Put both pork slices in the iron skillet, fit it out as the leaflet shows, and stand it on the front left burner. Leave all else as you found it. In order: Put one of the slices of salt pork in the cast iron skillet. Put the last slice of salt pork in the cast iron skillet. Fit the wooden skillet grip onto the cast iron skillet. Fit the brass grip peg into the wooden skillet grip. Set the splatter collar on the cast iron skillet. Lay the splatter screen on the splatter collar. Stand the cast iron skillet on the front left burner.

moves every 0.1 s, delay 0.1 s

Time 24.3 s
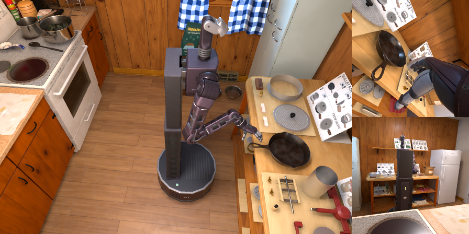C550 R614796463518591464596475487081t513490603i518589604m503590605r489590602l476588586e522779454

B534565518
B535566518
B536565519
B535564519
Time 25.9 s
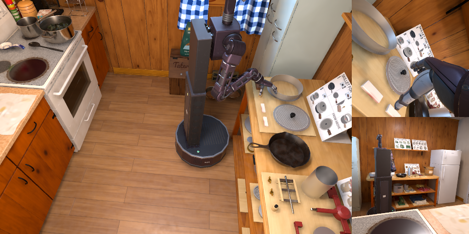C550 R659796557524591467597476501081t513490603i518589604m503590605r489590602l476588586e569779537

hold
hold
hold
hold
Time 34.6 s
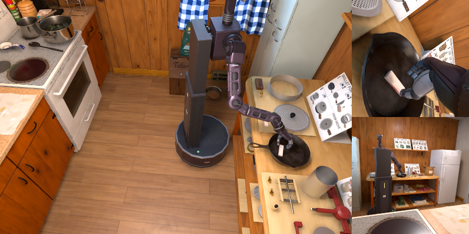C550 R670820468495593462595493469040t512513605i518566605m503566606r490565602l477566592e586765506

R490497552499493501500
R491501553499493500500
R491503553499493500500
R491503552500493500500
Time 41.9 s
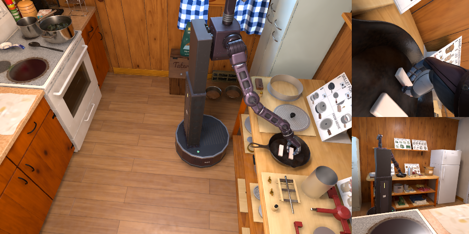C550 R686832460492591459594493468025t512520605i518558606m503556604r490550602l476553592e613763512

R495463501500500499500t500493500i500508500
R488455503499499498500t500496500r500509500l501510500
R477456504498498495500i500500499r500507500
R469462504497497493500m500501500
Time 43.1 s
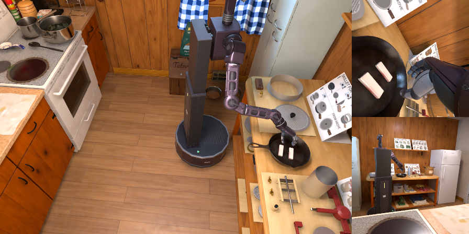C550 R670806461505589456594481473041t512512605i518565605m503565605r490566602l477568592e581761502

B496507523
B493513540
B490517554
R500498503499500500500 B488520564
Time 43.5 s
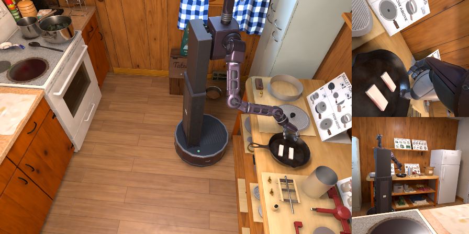C550 R678806473509590456596481481041t512512605i518565605m503565605r490566602l477568592e585761505

R499499501 B486521571
B486522574
B486522573
B488520567
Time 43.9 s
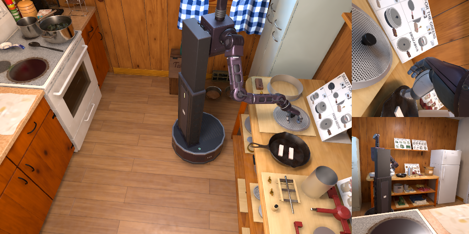C550 R692806506517589458598481501041t512512605i518565605m503565605r490566602l477568592e594762519

B490517556
B492512542
B495508526
hold
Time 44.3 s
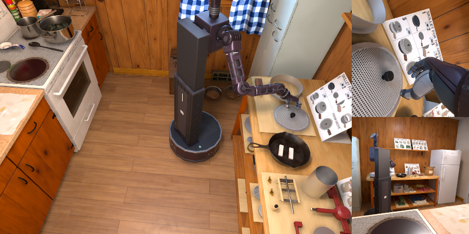C550 R699806533523589461597481515041t512512605i518565605m503565605r490566602l477568592e600762532

hold
hold
hold
hold
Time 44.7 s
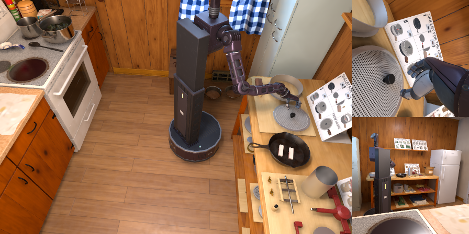C550 R699806534524589462597481516041t512512605i518565605m503565605r490566602l477568592e601761533

R495499511502501500500t501498500i500502500m500502500r500502500l500502500
R491499522504501501500t501487500i500514500m500514500r500514500l500511499
R486500534506502502500t500485500i500516500m500516500r500515500l500512498
R483500543507503502500
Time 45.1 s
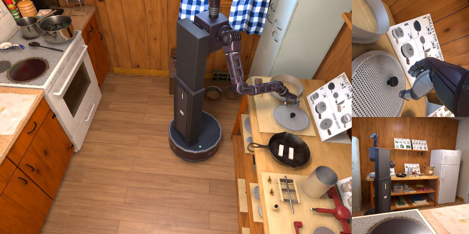C550 R697806539523591465597481514054t513506605i518573605m503573606r490574603l477575592e600763534

R481500548508503502500l500505498
R480500550508503503500
R480500549508503503500
R480501549509503503500
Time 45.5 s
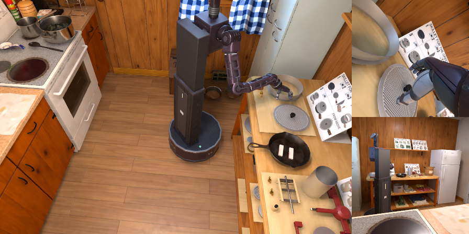C550 R688806559518595474598484508072t512497605i518581605m503581605r490581603l477582589e595770542

R480501549509503502500
R480501549509503502500
R480500549508503503500
R480500549508503503500e493511529
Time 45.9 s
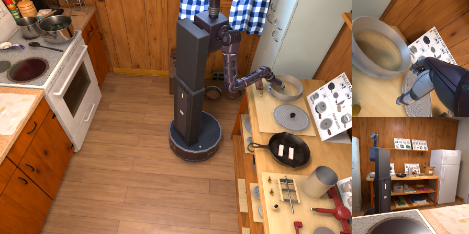C550 R680807579514598486599486501072t512497605i518581605m503582605r490582603l477582589e591776554

R481500550509503503500e492509530
R481501549509503502500e495506524
R481503549508503503500e497505520
R482507548508503504500e497505523
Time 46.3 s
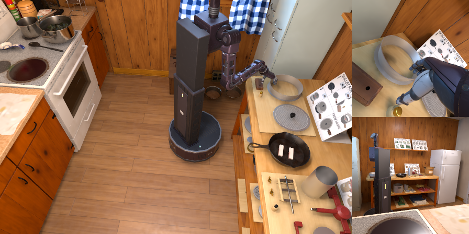C550 R671807600510599497599490495072t512497605i518581605m503582605r490582603l477582589e588780566

R487515543507502505500
R492523536504501505500
R497524525502500505500
R499519515501500504500
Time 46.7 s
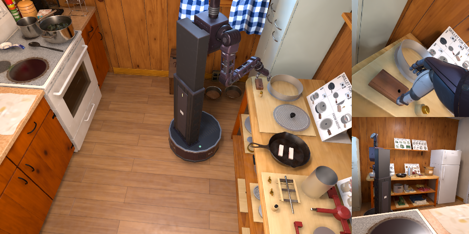C550 R666814616503600504600497492072t512497605i518581605m503582605r490582603l477582589e587782576

R501510507
hold
hold
hold
hold
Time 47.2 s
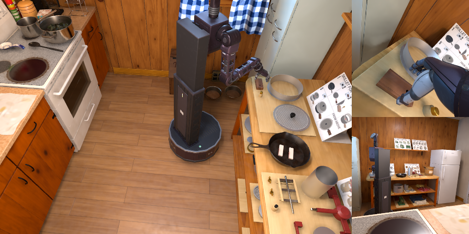C550 R666818619500600505600500492072t512497605i518581605m503582605r490582603l477582589e588782579

hold
R499500500
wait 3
R499508500
R499516500e502500492
R498522500e505499487
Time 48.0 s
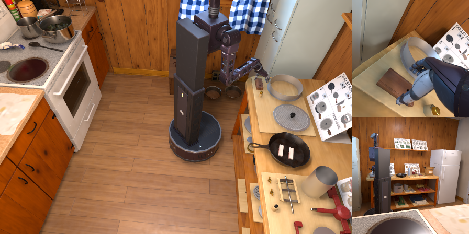C550 R666820619500600505600500492072t512497605i518581605m503582605r490582603l477582589e587782579

R498524501e507498486
R498521501e506498489
R498515501e505499492
R499508500
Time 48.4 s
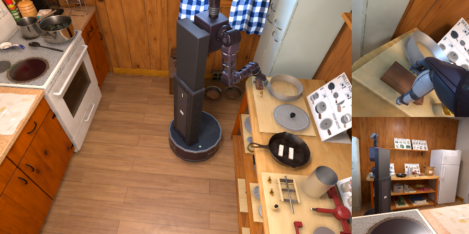C550 R666829618500600505600500492072t512497605i518581605m503582605r490582603l477582589e590781574

hold
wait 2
Rt500505500i500494500m500495500r500496500l500496502
hold
Ri500494500m500495500l500496502
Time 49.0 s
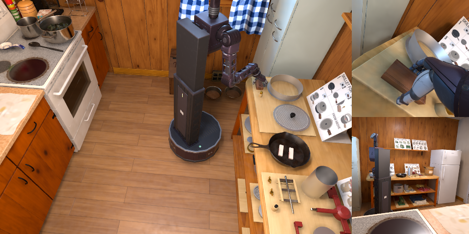C550 R666830618500600505600500492070t512498605i518580605m503581605r490581603l477582589e591781573

Rt500504500i500494500m500495500r500496500l500496502
Rt500504500i500494500m500495500r500496500l500495501
Rt500504500i500494500m500495500r500496500
Rt500504500i500494500m500495500r500496500l500495500
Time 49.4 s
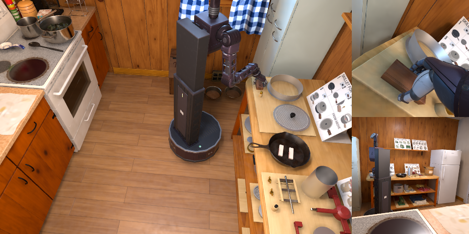C550 R666830618500600505600500492057t512504605i518572605m503574605r490576602l477575592e591781573

Rt500504500i500494500m500495500r500496500l500495500
Rt500504500i500499500m500495500r500495500l500495500
Rt500499500i500501500m500495500r500495500l500495500
Rt500501500i500499500m501500500r500492500l500496500
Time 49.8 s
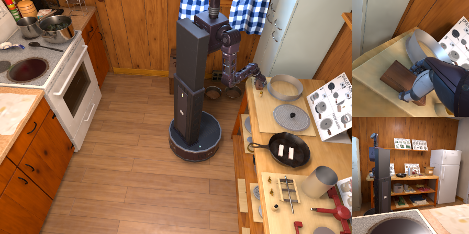C550 R666830618500600505600500492050t512506605i518568605m503569605r490571602l477569592e591781573

Rt501515499i499491499m500497499
Rt502531495i499484498m500494499
Rt503540490i499480496m500490498r500494499
R498493501t502538490l500497500e502499495
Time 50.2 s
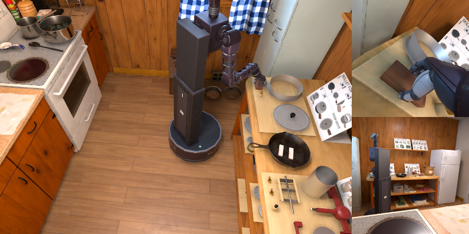C550 R666830618500600505600500492048t513507605i517567605m503567605r489566603l477566592e591781573

R496482501t502538489i500478495m501489497r501493498e502498492
R491469497500501499500t501538489
R485460489500503499500l501497500
R479462476499507499500t499538489
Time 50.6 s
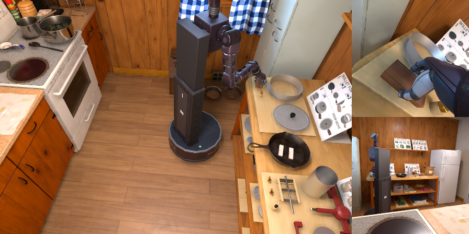C550 R664824618501600505600500492046t515508605i517567605m503566605r490565602l476564592e590781571

R476475462498512498500
R474488452497515498500
R474494448497516497500e464492474
R474497447497516497500
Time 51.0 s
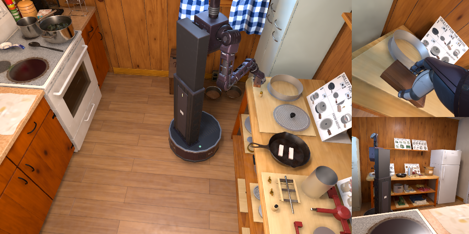C550 R655812604504600503597497477046t515508605i518567605m504566605r490565602l477564592e580780563

R475498447496516497500
R475498448496516498500
R475499448497516498500
R475499448497516497500t498538489r500494499e466481482
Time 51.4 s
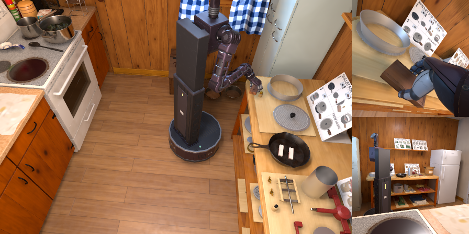C550 R645811581508600498590492456046t515508605i518567605m504566605r490565602l477564592e564775554

R475499448497516498500
R476499448498516499500
R476499448499516499500e475477483
R476499448499515499500e478476482
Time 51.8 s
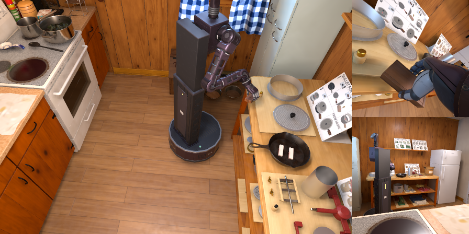C550 R635811559510599493577488438046t514508605i518566605m504566605r489565602l477564592e551767547

R476500448499515500500e480477486
R476501449499516501500e482480491
R476501448500516501500e485481492
R477501448500516501500t498539489m500490498e487483491
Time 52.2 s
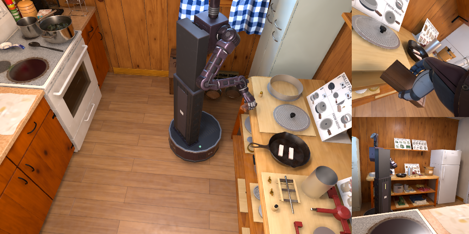C550 R626811537508599491562487422046t513508605i518566605m504566605r489565602l477564592e543757541

R477501447501516501500e490485493
R477501448501516502500e492489495
R477502448502516502500
R477502448502515502500
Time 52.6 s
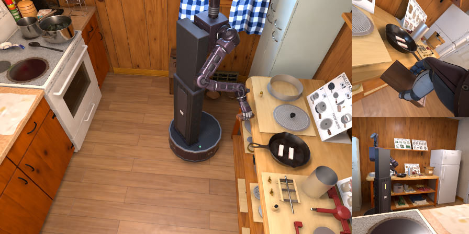C550 R616812515505599491543490410046t512508605i518566605m503566605r489566602l477565592e538751538

R477502447503515502500
R477502448503516503500
R477502448503516503500e510490483
R478502449502515503500
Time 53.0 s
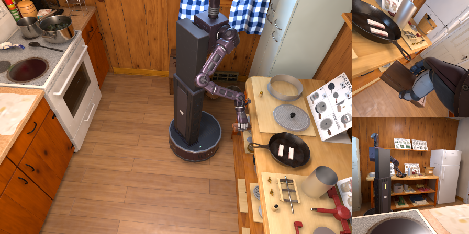C550 R606813493500600495522496403046t512508605i518566605m503566605r489566602l477565592e538747533

R479501451502514502500e514502491
R482501458502513502500e514512499
R486501470501510502500e513515502
R492500483500506502500e510511502
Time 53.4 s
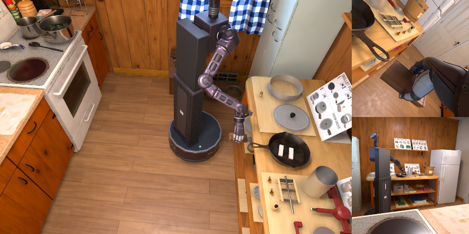C550 R598814472496600500502500400046t512508605i518566605m503566605r489566602l477565592e544746529

R497499494500502501500e505506501
Re502502500
hold
hold
